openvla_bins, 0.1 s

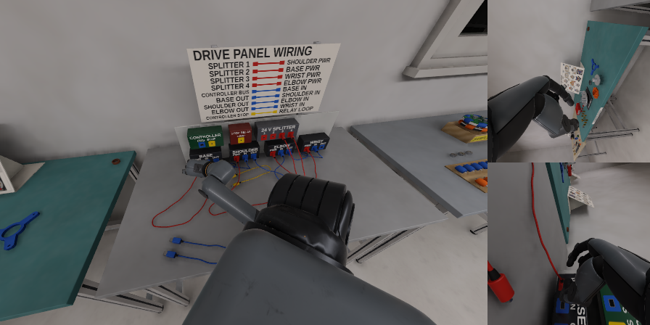R -209 33 732, -16 -1 99, -97 -16 -16, 13, tips 17 26 108, 26 67 109, 6 45 71, -13 40 64. L -597 366 69, -77 49 41, 21 80 -56, 15, tips 17 -24 123, 25 -69 125, 6 -44 75, -13 -40 66. Base. Head -62 44. Camera 597, 0 -72 -70

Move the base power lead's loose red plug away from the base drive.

137 135 116 131 141 139 42 128 128 128 128 128 128 128 128 128 128 128 128 128 128 128 128 128 128 41 128 128 128 128 128 128 128 128 128 128 128 128 128 128 128 128 128
